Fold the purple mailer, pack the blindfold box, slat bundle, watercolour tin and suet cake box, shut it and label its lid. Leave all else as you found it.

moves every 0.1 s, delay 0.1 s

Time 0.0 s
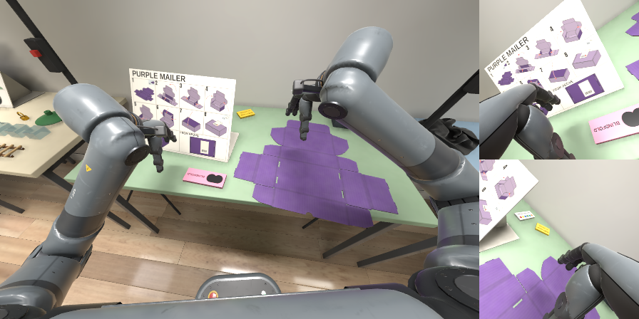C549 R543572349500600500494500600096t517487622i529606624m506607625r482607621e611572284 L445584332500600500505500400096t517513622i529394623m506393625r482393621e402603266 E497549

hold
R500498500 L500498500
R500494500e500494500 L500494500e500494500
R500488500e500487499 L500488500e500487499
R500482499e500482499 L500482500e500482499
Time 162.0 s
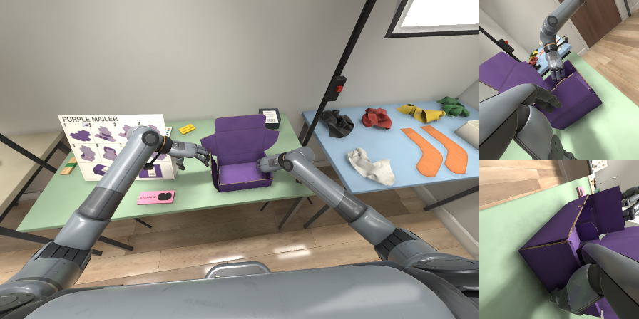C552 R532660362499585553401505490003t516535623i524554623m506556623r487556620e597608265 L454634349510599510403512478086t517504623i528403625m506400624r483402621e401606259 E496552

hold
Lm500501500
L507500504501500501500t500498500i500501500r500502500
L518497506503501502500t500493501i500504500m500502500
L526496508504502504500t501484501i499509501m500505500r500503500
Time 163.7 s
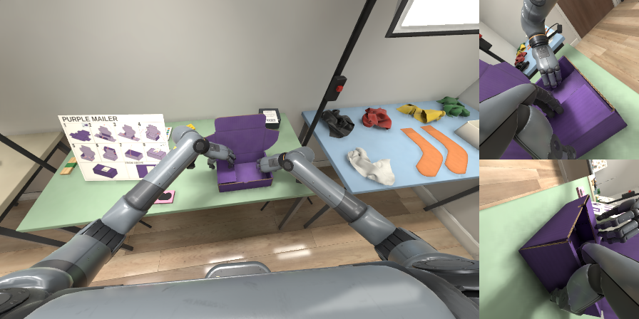C552 R532660362499585553401505490003t516536623i524554623m506556623r487556620e597608265 L480643354498599512402500482055t517487624i527419625m506413625r484414621e415609271 E496552

L498521502t500505500i500496500m500502500
L498519502499500500500t500499500i500502500m500505500r500504500
L497517501t500494500i500505500m500502500
L496515501t501487499i499508500m500502500r500505500
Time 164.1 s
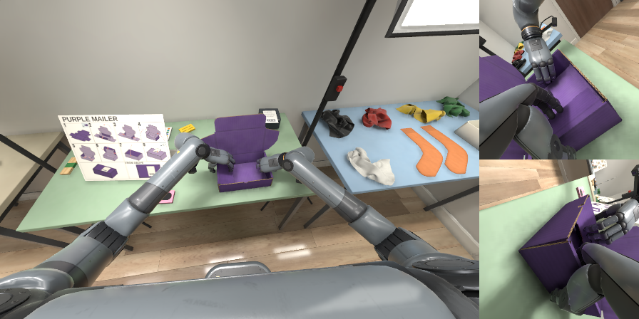C552 R532660362499585553401505490003t516536623i524554623m506556623r487556620e597608265 L480652354498599511402500481055t517488624i527417625m506416625r484417621e416610270 E496552

L496513501t500495500i500503500m500499500
L496511501t500495500i500504500m500503500r501506500
L496509502t500497500i500504500m500504500r501506500
L496508502
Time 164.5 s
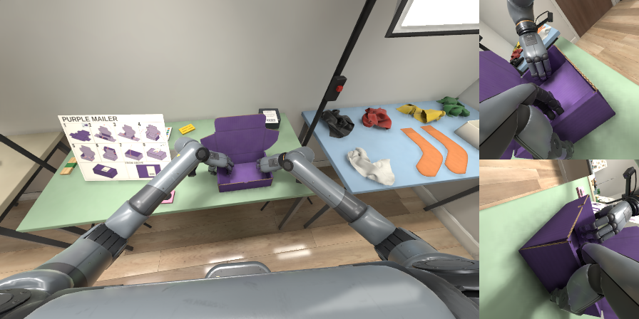C552 R532660362499585553401505490003t516536623i524554623m506556623r487556620e597608265 L478655354498599511402500481045t517481624i526421624m506417625r485422621e416610269 E496552

L496507502t500496500i500505500m500503500r500504500
L497506502t500497500i500505500m500503500r500503500
L498505502499500499500t500497499i500505499m500503499r500501500
L498504501t500497499i500505499m500504499r500501500
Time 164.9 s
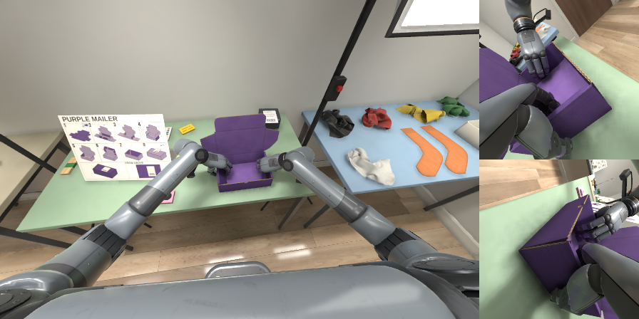C552 R532660362499585553401505490003t516536623i524554623m506556623r487556620e597608265 L477657354499599511402501482036t517476623i526426624m506422625r485427621e415610268 E496552

L499503502500500498500t500497500r500501500
L499503502501500497500t500497500i500504500
L499502502501500497500t500496499i500505500m500502500r500501500
L498501502500500497500t500495499i500506500m500503500r500502500
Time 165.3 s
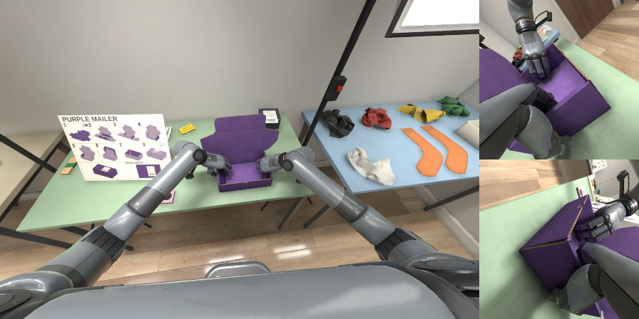C552 R532660362499585553401505490003t516536623i524554623m506556623r487556620e597608265 L477658354503599512402505482030t517473623i526428624m506425624r485427621e415611267 E496552

L498502502500500497500t500495499i499506499m500503500
L497502502501500495500t500495499i499507499m500503500
L496501502501500494500t500494499i499508499m500503500r500502499
L496501502501500493500t501493499i499509499m500503500r500503499
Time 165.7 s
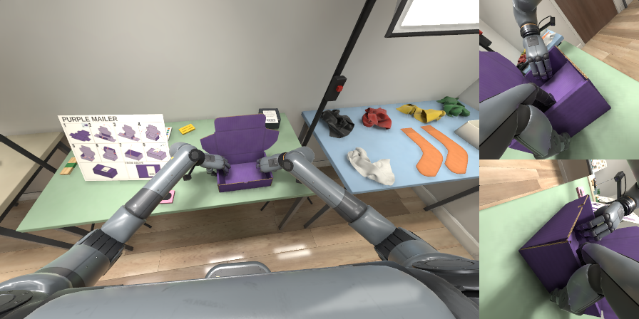C552 R531660362499585553401505490003t516536623i524554623m506556623r487556620e597608265 L476658354510599513402512482023t517468622i526429625m506428624r485428621e414612265 E496552

L496500502501499493500t501493498i499510498m500504499
L496500502501499493500t501491498i499511497m500505499
L495499502501500492500t501490497i499512497m500506499
L496499502501500494500t501490497i499513497
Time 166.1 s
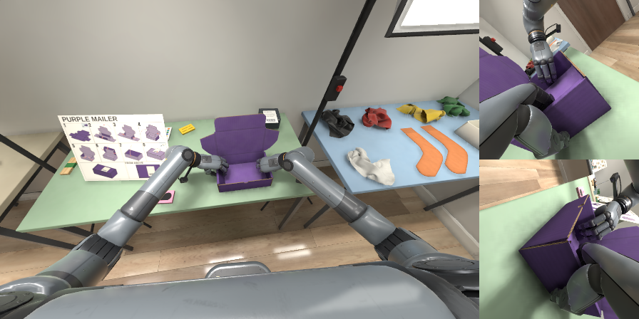C552 R531660362499585553401505490003t516536623i524554623m506556623r487556620e596608265 L476658354519597514404521482021t517467622i526430625m506429624r485429621e414612263 E496552

Lt501489497i499513497
L497500502500500499500t502488497i499514497m500507498r500504499
Lt502487496i499515496m500508498
Lt502486495i499516495
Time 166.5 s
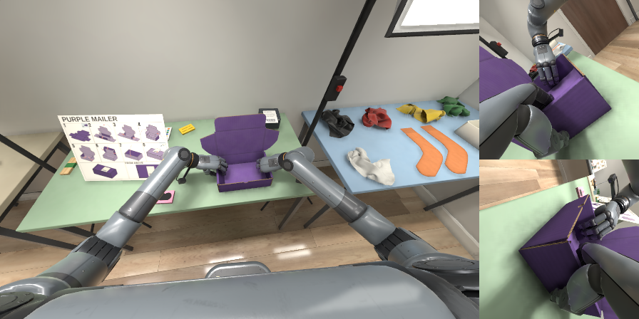C552 R531660362499585553401505490003t516536623i524555623m506556623r487556620e596608265 L475657354523596515405525483020t517466622i526431625m506429625r485429621e413613262 E496552

Lt502485494i499517495m500509497
hold
Lt502483494i499517495
L499501502499499503500t502482494
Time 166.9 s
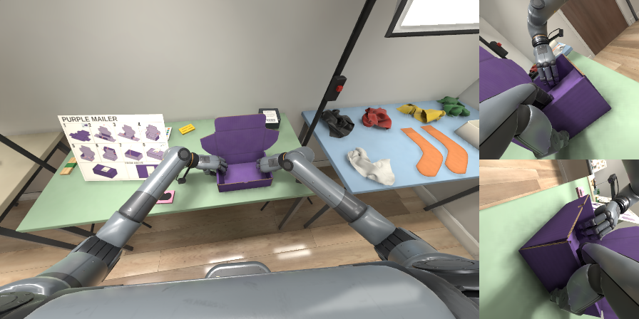C552 R531660362499585553401505490003t516536623i524555623m506556623r487556620e596608265 L475657354523596515405525483018t517465622i525432625m506431625r485430621e413613262 E496552

L502503502497500515500t502482493i499517495m500508497r500503500
L505504503495500525500t502486495i499514496m500506498
L504508503497500518500t502489497i499511497m500505499
L500511502499500507500t501490497i499509498m500502500
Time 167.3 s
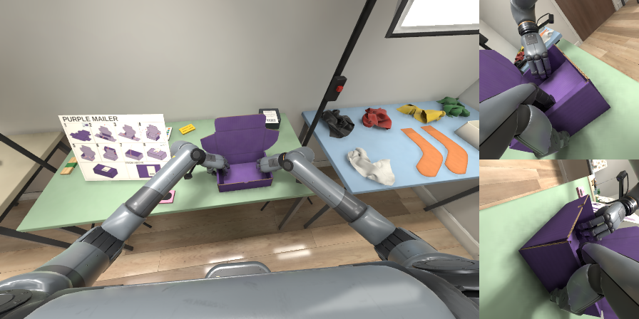C552 R531660362499585553401505490003t516536623i524555623m506556623r487556620e596608265 L476658354499599511402502482016t517467623i525435624m506434623r486432620e414610268 E496552

L498511501t501491497i500506499m500500501r500501500
R501512500 Lt501492497
Lt501493498i500506499
Li500506499
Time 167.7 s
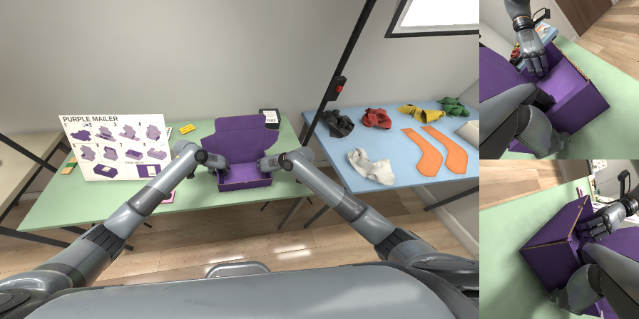C552 R532660363499585553401505490003t516536623i524555623m506556623r487556620e597608265 L477658355499599511402501482018t517468622i525434624m506433624r486433620e415610269 E496552

L498508502t501489497i499508498m500502499
L498505502t503477492i499514496m500506498r500502500
L498501501t504468486i498520493m500509497r500504499
L499498502
L500495502t504470486i498521493m500509497r500505499
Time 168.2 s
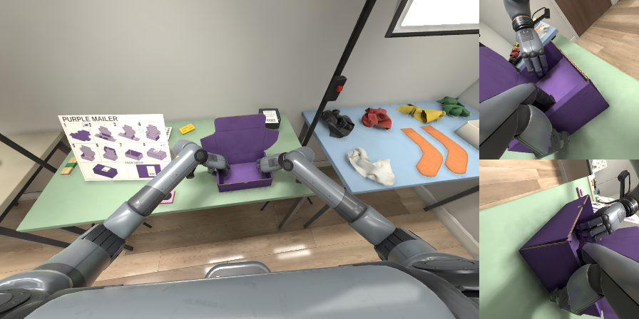C552 R532660362499585553401505490003t516536623i524554623m506556623r487556620e597608265 L476658354498599511402500482011t517464622i525437624m506435623r486434620e414610268 E496552

L503493502t504473486m500507498
L504494502t504474487i499516494
L504495502t504473487i499517493m500507498r500503500
L503496502
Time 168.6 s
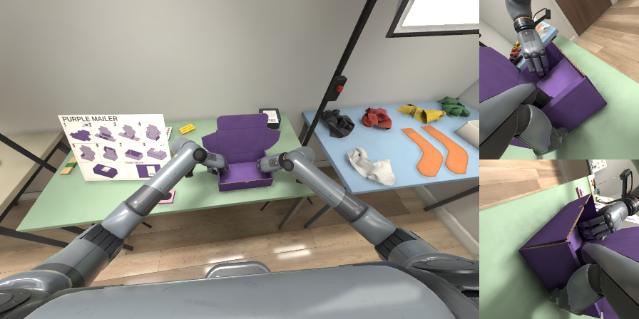C552 R532660362499585552401505490003t516535623i524554623m506556623r487556620e597608265 L475656354497599511402499481004t517460621i525441623m506439623r486437620e414610268 E496552

Lt505473486
Lr500504499
hold
hold
L503502500512500502500t504476488i499515494
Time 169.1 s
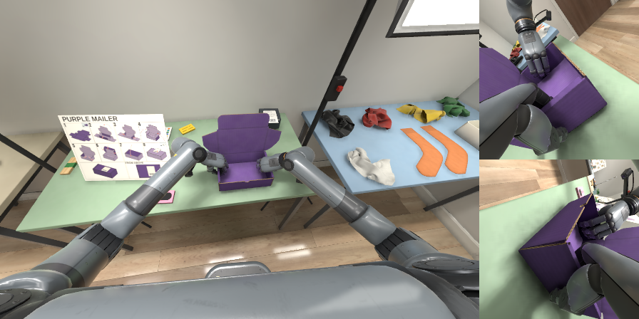C552 R532660362499585552401504490003t516535623i524554623m506556623r487556620e597608265 L475655354497599511402499482004t517460621i525441624m506439623r486438620e414610268 E496552

L504505498525500504500t503482492i499512496m500504498r500502499e495514466
R501513499 L505504496531500505500t503486494i499509497m500503498e497516456
L505503496532501505500t502488496i500507498m500502499e501515454
L505503496532501505500t502490497i500505499m500501500r500501500
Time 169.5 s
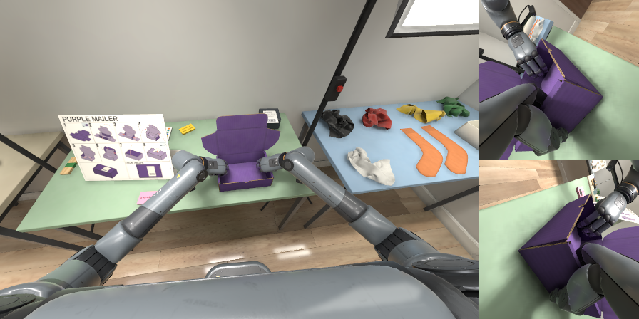C552 R532660362499585552401505490003t516535623i524554623m506556623r487556620e597608265 L475657354490587549402499481005t517462622i525441624m506439623r486438620e412615252 E496552

L505505497530501505500t502491497i500504499r500499500
L505506498522501504500t502491497i500503499m500499500
L505507500512501502500i500502499r500500501
L504509501t500491497m500499500
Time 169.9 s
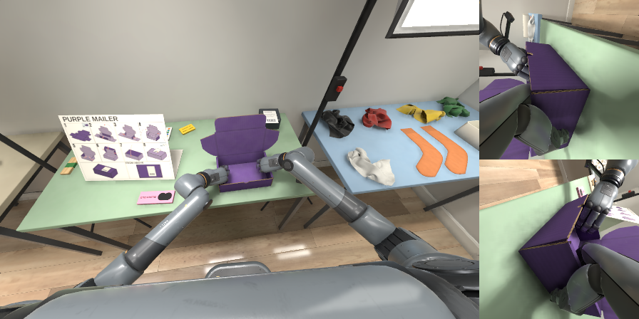C552 R532660362499585553401505490003t515535623i524554623m506556623r487556620e597608265 L476658353486568572402500481007t518464623i525442624m506439623r486438620e415619240 E496552

L503513500503500500500t499491497i500501500
L503513500i500503499r500502500
L502512501502501501500
L502512501r500502499
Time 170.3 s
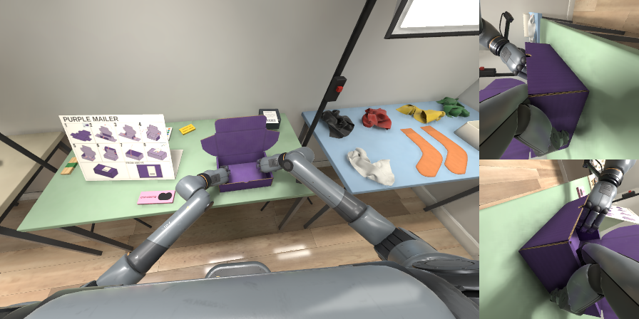C552 R532660363499585553401505490003t515535623i524554623m506556623r487556620e597608266 L476659354486568572402500481008t516466623i524444623m506439623r486439621e416620240 E496552

hold
Lt502490497i500501500
hold
Rt504526489i499487494m500495498
R501511500t501509497i500495498m500498499r500499500 L501510501
R502510500t500499500i500501500m500501500r500501500 L501508501
R502508501t500499500r500502500 L501507502
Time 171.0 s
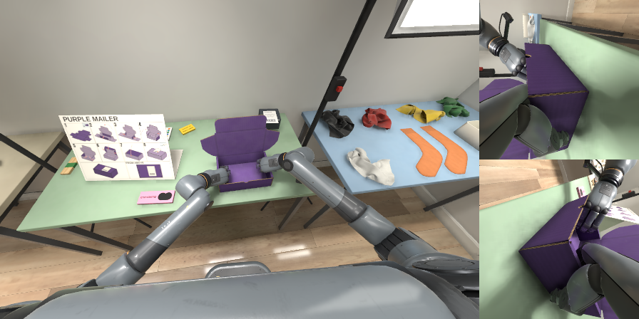C552 R532660363499585553401505490004t515535623i524554623m506556623r487556620e597608265 L476659353486568572402500481008t516466623i524444623m506439623r486441620e416619240 E496552

R503506501r500501500 L501505501t501493498
R503505501t500500499i500503501m500502500r500502500 L501504501t500498499
R503503501t500498500i500505501m500504500r500504500 L501502501t500501500i500499500
R503501501t501494500i501511502m500508501r499507500 L501497501t500501500m500498500r500498500
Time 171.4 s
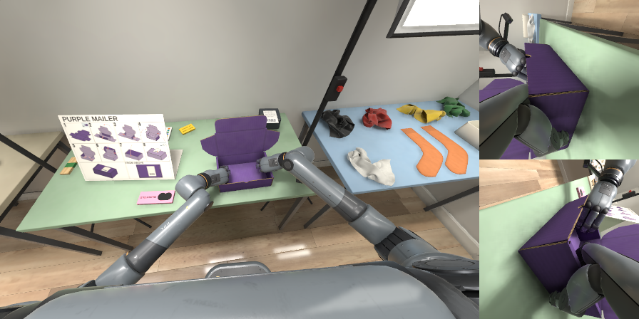C552 R532660362499586552401505490007t515532623i524555623m506557623r486558620e597608265 L476658353486568572402500481009t517466623i524444623m506439623r486441620e416619239 E496552

R503497501t501496500m500505501r500505501 L500491501m500499500r500499500
R502484500t501495500i501515501m500507501r499507501 L500478499t499500500i500499500m500498500r500498500
R499471499t501498501i501510501m500503501r500503501 L500466497t499502500i500498500m500497500r500497500
R497464497t501495501m500506501r499506500 L498465496t500510500i501490501m500491501r499491500
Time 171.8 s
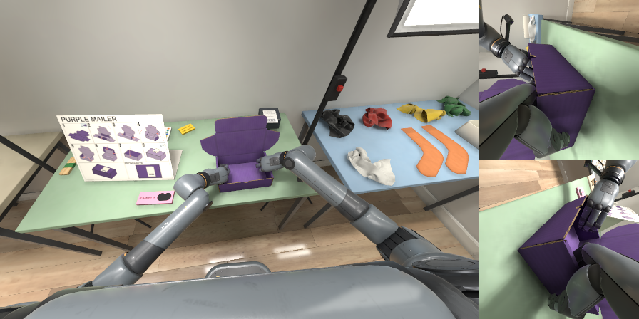C552 R533655361500586551401506490023t516527623i525568624m506565624r486566621e599606264 L476652352486566574402500482012t516468623i525442623m506437623r486439620e414618237 E496552

R495465495498500500500t500497500i500500501 L495471496499499499500i501489501r499491501e495498500
R486473495489503501500t500495500i500502500m500506500r499506500 L492479498489494495500t501507500i501490501m500496501
R475484495479506501500t500499500i500499500m500502500r500502500 L489486500478489490500m500499500r500497501
R466493494472508501500t500495500i500504499m500505500r500505500 L486491500473487487500m500500501
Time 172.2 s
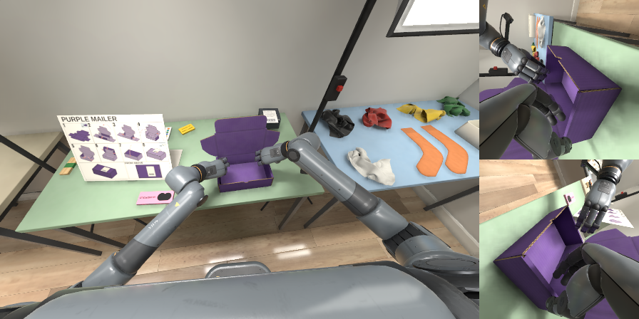C552 R529643360500589546400504491031t517523624i526571625m506570625r485571621e599604268 L474641351486571569402501478030t517477623i525432624m506429624r485430621e412618239 E496552

R463500493471508502500t500498500i500501500m500501500r500501500 L483494499471487487500i500499500r500499500
R470509494476507502500t500494500i501506500m500506500r499506500 L481494499472487488500
R480519495484505501500t500498500i500501500m500501500r500501500 L481494498472486488500
R491532497492502501500t500493500i501506500m500507500r499506500 L483495499472486487500
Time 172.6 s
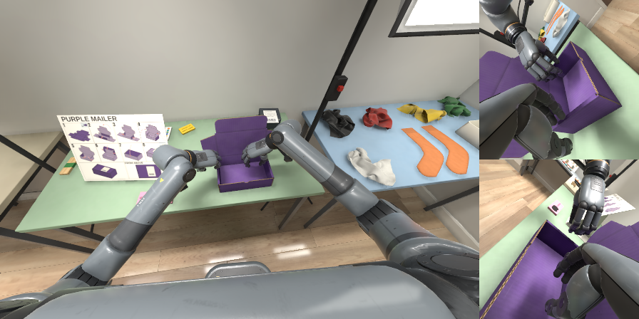C552 R515644355501600505400501502040t517518624i526575625m506575625r485575621e587604282 L466638348493596527411506456032t517478623i526429624m506429625r485429621e412616250 E496552

R499539499t500499500i500501500m500501500r500501500 L483496501473487487500e506497520
R501537500t500494500i501506500m500506500r499506500 L481496504477484488500
R500528500t500495500m500504500r500505500 L479496506481480488500
R500515500i500504500 L477497508487475489500
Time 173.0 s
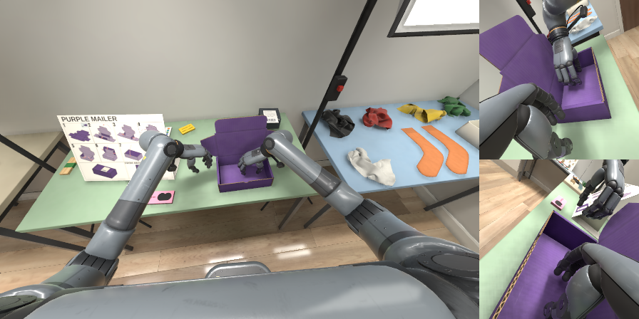C552 R513659354500600500400500503049t516514624i527580625m506580625r484580621e583607281 L459636347511599490424502435032t517478623i526429624m506429625r485429621e414615255 E496552

Ri500502500m500502500 L477497511492471490500
Rm500502500 L479498513494470491500
Ri500503500m500502500 L481498513494473493500
R501504499500500499500t500498500m500502500 L488499508496484496500
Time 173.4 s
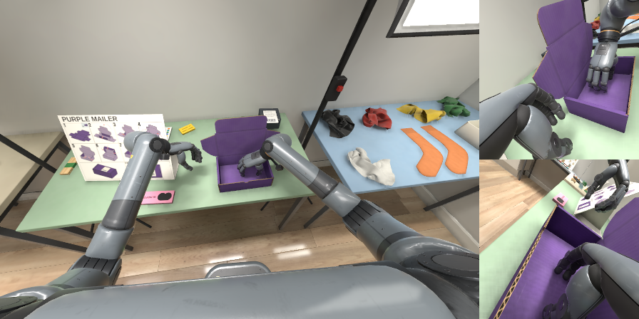C552 R513661355499600501400499503053t517512624i527581625m506582624r484583621e583607282 L451635352530595486453502412032t517478623i526429624m506429625r485429621e416617253 E496552

Ri500504500m500502500
Rt500498500
Rt500498500
Ri500504500
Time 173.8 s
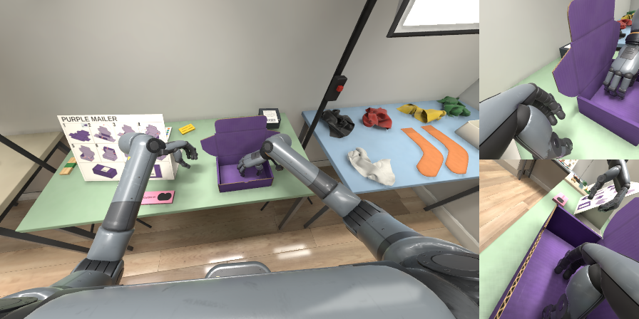C552 R513661355500600501400500503055t517511624i527582625m506583624r484583621e583607281 L448634354535593487466500406032t517478623i526429624m506429625r485429621e417617252 E496552

hold
Rt501498500m500501501 L500500500
Ri500504500 L499499499
Ri500504500
L500500500
hold
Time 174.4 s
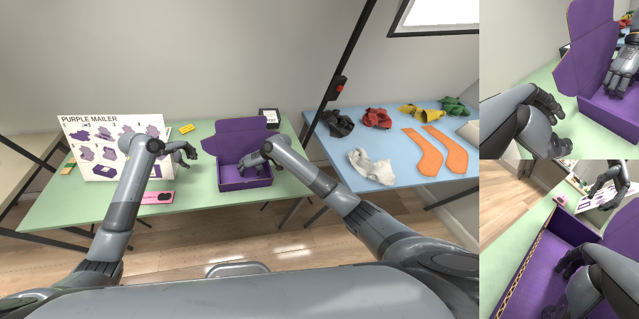C552 R513661355500600501400500503058t517510624i527585625m506583624r484583621e583607281 L448634353535593487466500406032t517478623i526429624m506429625r485429621e417617252 E496552

hold
Ri500500501 Le496498499
Rt500500499 Le483492498
Rm500501500 Le471486497
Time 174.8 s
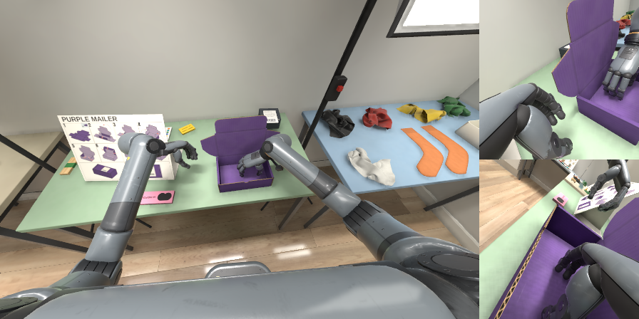C552 R513661355500600501400499503058t517509624i527586625m506583625r484583621e583607281 L448634353535593487466500406032t517478623i526429624m506429625r485429621e416617252 E496552

Rt500506500i500497500m500499500 L499501500e468483498
Rt500511500i500494499m500497499 Le469481499
Rt500514499i499492499m500496499 Le470479500
Rt500497500i500498499m500501500 Le472477501
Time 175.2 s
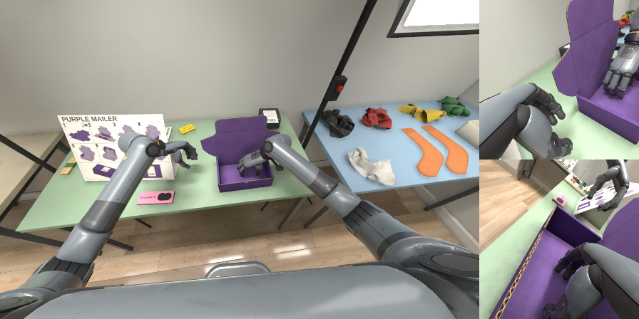C552 R513661355499600501400499503052t517514623i527584625m506581624r484583621e583607281 L448634353534593487466500406032t517478623i526429624m506429625r485429621e404610252 E496552

Rt500494500 L499501500500499499500e480482501
Rt500490501 Le491491500
Rt499490501i500501501
hold
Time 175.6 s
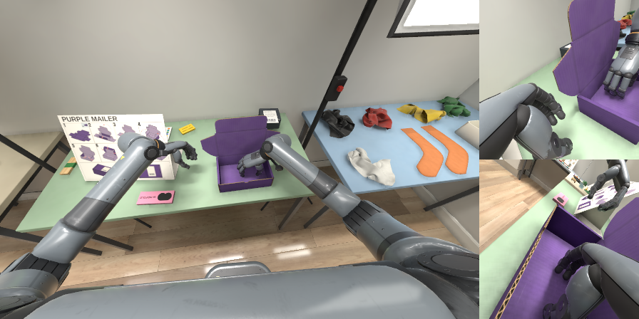C552 R513661355500600501400500503054t517512624i527582624m506582624r484583621e583607281 L448634353535593488467500406032t517478623i526429624m506429625r485429621e395603252 E496552

Rt500494500m500502501
Rt500499500
R501506500t500503500
R501509500i500501500
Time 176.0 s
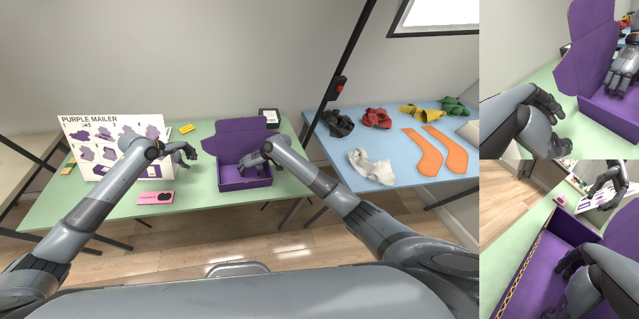C552 R513661355499600501400499503059t517507624i527582625m506583624r484583621e583607281 L448634353535593488467500406032t517478623i526429624m506429625r485429621e395603252 E496552

R501510500t500504500
hold
Rt500505500
R501511500t500506500
Rt500507500i500502501m500502501
hold
Rt501508500
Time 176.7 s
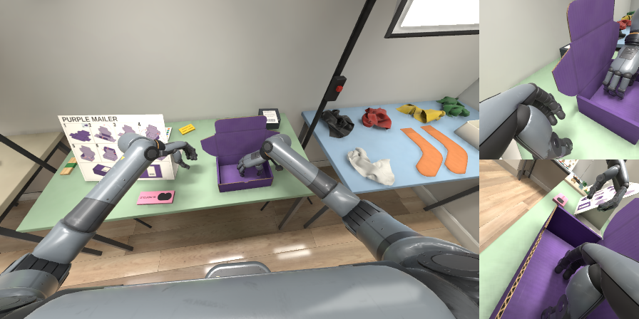C552 R513661356499600501400499503058t516508624i527582625m506583624r484583621e583607282 L448634353535593488467500406032t517478623i526429624m506429625r485429621e395603252 E496552

Rt501507499i500502500
Lt500501500i500499500m500499499r500499500
Rt501507499 L499501504t500503500i500497500m500497499r500497500
L500502507499499499500t500501500i500499500m500499500r500499500
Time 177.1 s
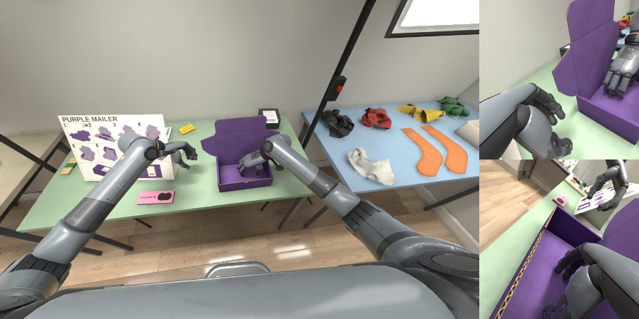C552 R513661355499600501400499503054t517512623i527582625m506583624r484583621e583607282 L448634354535593488467500406034t517478623i526428624m506428624r485428621e395603253 E496552

R501510500t500504500 L501502509499498498500t500505500i500495500m500495500r500495500
L501502509499498498500t500501500i500499500m500499500r500499500
Rt500502501 L501501510499498498500t500506500i501494500m500494500r499494500
Ri500503500 L501502510499498498500t500501500i500499500m500499500r500499500
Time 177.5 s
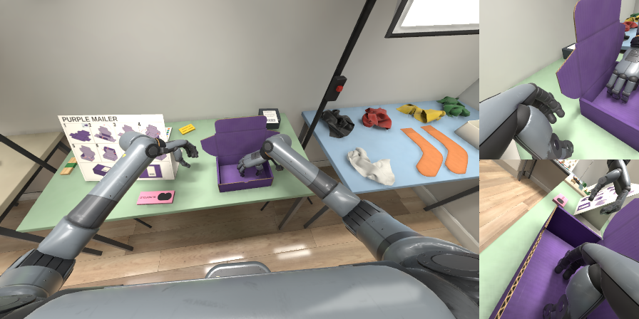C552 R513661355499600501400499503053t517513623i527582625m506583624r484583621e583607282 L449634357538591488469500405040t517481623i526425625m506425624r485424621e396603255 E496552

Rt500501501 L501502509500498498500t500506500i501494500m500494500r499494500
L500502509500498498500t500501500i500499500m500498500r500499500
Rt500500501 L500502509499498498500t500506500i501494500m500494500r500495500
Rt500499500 L501502509499497498500t500501500i500499500m500498500r500499500
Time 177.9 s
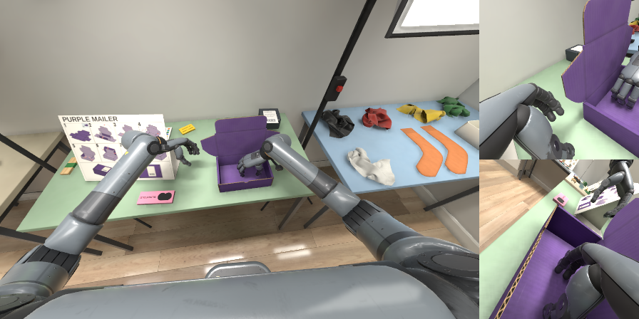C552 R513661355500600501400500503053t517513624i527582625m506583624r484583621e583607282 L449634360541590488472500404048t517485623i526421625m506421624r485421621e397604256 E496552

Rm500503500 L502502509499497498500t500506500i500495500m500495500r500495500
Rt500498500 L503502509499498498500t500503500i500499500m500498500r500498500
Rm500503501 L506502509500498498500t500506500i500495500m500495500r500495500
Rt500497500 L510503509t500503500i500499500m500498500r500498500
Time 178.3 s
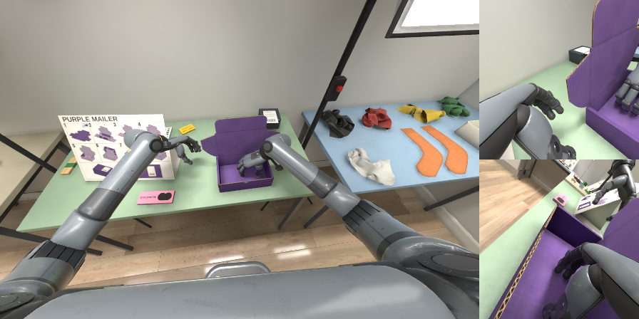C552 R513661355500600501400500503053t517513624i527582625m506584624r484583621e583607282 L450635363544589489475500403057t517490623i527417625m506416624r484417621e399604259 E496552

L516502505t500505500i500495500m500496500r500495500
L521503499t500501500i500499500m500499500r500499500
Rt499497500i500504500 L517503490t500504500i501494500m500495500r500495500
Rt499496500 L508502480t500501500i500499500m500500501r500500499
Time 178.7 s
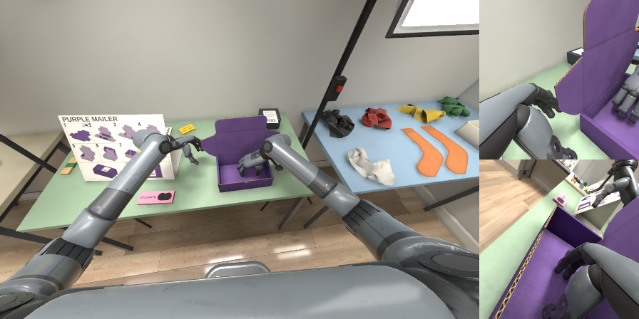C552 R513661355499600501400499503054t517512623i527582625m506583624r484583621e583607282 L458636362545589489476501403065t516494623i527413625m506412624r484413621e402607259 E496552

L504503474501502499500t500505500i501495500m500495500r500495500
L506505473502505499500t500502500i500500501m500501500r500499500
Rt499496500 L511505476503507499500t500505500i500496500m500494500r499494500
Rt499495500 L517504480502508500500t500502500i500501500m500499500r500499500
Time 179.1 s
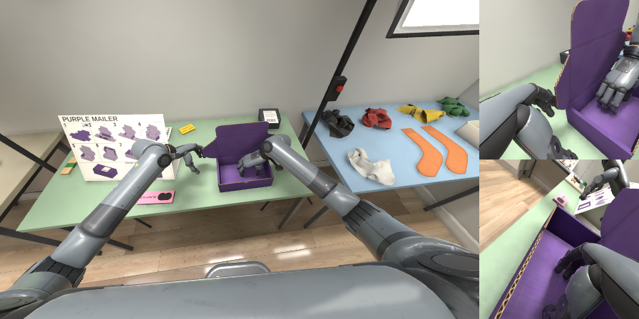C552 R513661355499600501400499503054t517512623i527583624m506583624r484583621e583607282 L460636352545589490472504404073t516497623i528405625m506410625r484410621e400608251 E496552

L518502487502508502500t500506500i500498500m500493500r499494500
Ri500503501m500503501 L518500495501509502500t501504501m500499500r500499500
L519497503502508506500t501505500i500496500m500494500r499494500
L521495508504506512500t500504500i500496500m500498500r500497500
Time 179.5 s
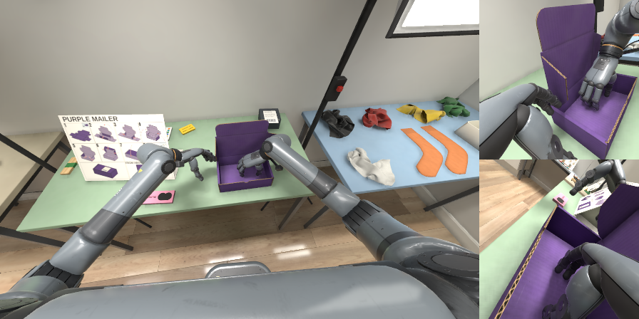C552 R513661355499600501400499503057t517509623i527583625m506583624r484583621e583607282 L468636347539591488460505408084t517504624i528403625m506405625r483405621e400608251 E496552

Rm500503501 L523494511507501516500t500505500i501493500m500493500r499493500
Rm500503501 L522494513508496518500i500495500m500498500r500497500
L520495505507493515500t500502500i501495499m500495500r500496500
Rm500503501 L517496492505493510500m500498500r500499500
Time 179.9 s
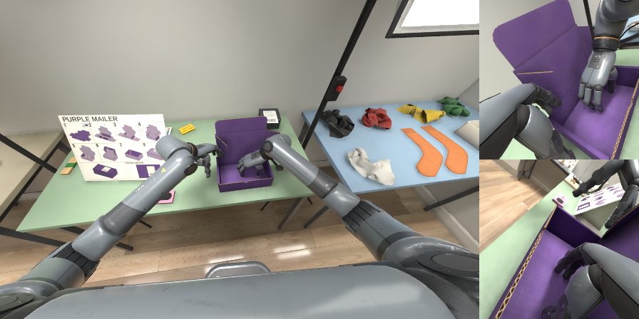C552 R513661355499600501400499503057t517509623i527583625m506583625r484583621e583607282 L476634350517599498463505407093t517508623i529398625m506400625r483399621e406609259 E496552

L515497480503494506500i500499500
Rt500498501i500503500 L515498473503494504500t500499500i500498499
L515494475503493504500t500498501i500501500r500502500
Rt500499501 L515488481503491504500t500493502i500503501m500501500r500505500
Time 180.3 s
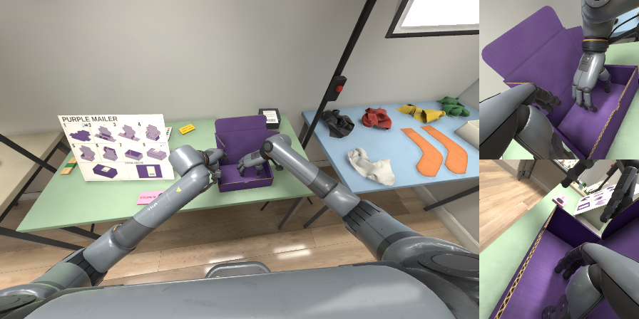C552 R513661356499600501400499503057t517510624i527583625m506583625r484583621e583607282 L482632340509599505472507404093t517508623i529397624m506399625r483399621e410614254 E496552

L517478490503489504500t500489502i500505502m500503500
Rt500499500 L518468498504486504500t500487502i500506502m500504500r500503500
Ri500502499 L516466502504486503500t500493501i500504501m500502500
Rt500499499 L514472503504488503500t500495500i500503501m500501500r500501500
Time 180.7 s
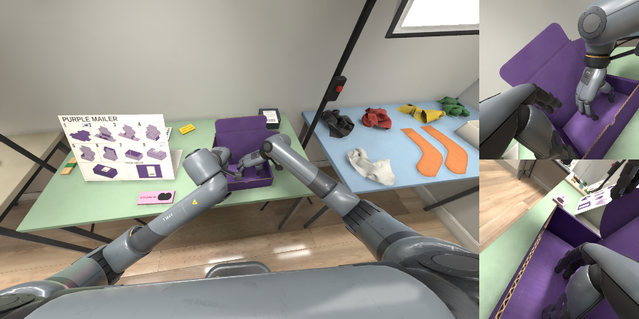C552 R513661355499600501400499503057t517510624i527584625m506583625r484583621e583607282 L488620337503599512490512401076t517495626i528403626m506402625r483403621e419616259 E496552

L508482503502492502500t500506498i500499499m500504500r500503500
Ri500499500 L503493502
L500500502500499500500t500506498i500498498
Ri500498501 Li500500499
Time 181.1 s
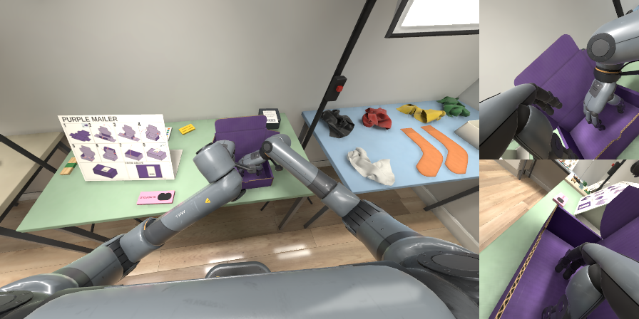C552 R513661355499600502400499503058t517509623i527585624m506583624r484583621e583607282 L491615337501599514497514401079t517500624i528403625m506406625r483406621e424616263 E496552

Rt500501500m500503501 L500501502i500502499
Ri500498500 L503492509500499501500t500498500i500504500m500502500r500502500
L507478519501498501500i500504500m500503500e513492525
Rt500502500i500497500 L510465528503496500500i500501500m500500499r500504500e520486536
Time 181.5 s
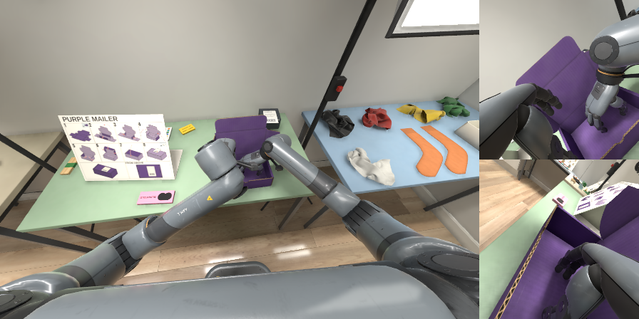C552 R513661356499600501400499503058t517509623i527584625m506583624r484583621e583607282 L491612339500599515498515401077t517500624i528406625m506407625r483407621e425616265 E496552

L513456533504495500500t500490501i500505501m500502500r500505500e525481540
L513456534503495500500t500498500i500502500m500502500r500502500e526478539
Ri500496500 L511462533503496500500t500497500i500504500m500505500r500503500e515472538
Rt500503501 L506475534503497500500t500499499m500505500r500504500e503472531
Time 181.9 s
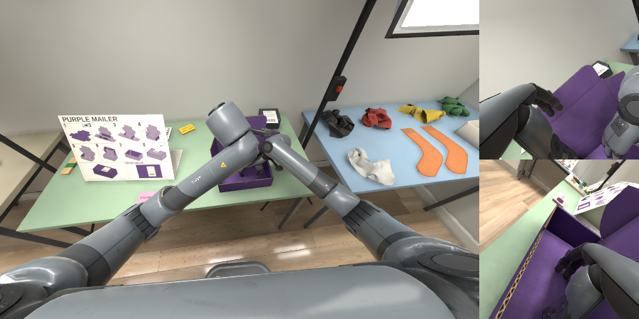C552 R512661355499600501400499503058t516509623i527585625m506583624r484583621e583607282 L497594352499598519505519402068t517494624i527410625m506409625r484411621e435608281 E496552

L500488537t500497500i500503500m500505500e500479521
Ri500495501 L498500536t500496500i500504500m500505500r500505500
Rt501504500 L498508532500500500500t500496500i500504500m500505500
L499514524t500496500i500504500m500505500r500505500
